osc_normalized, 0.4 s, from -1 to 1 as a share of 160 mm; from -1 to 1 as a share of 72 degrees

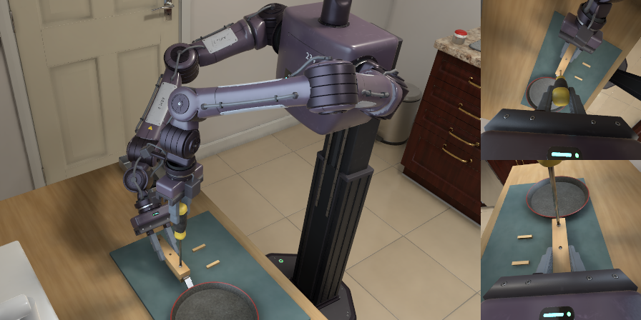R 564 91 55, -7 73 -68, 99 10 0, 30. L 558 150 242, 0 0 -100, -90 -44 0, 29. Base. Camera 925 927 1042, -45 -67 -60, -86 51 7

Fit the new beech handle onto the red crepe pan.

[0.000, 0.000, 0.000, 0.000, 0.000, 0.000, 1.00, -0.009, 0.000, 0.039, -0.002, -0.001, -0.433, 0.99, 0.000, 0.000, 0.000]
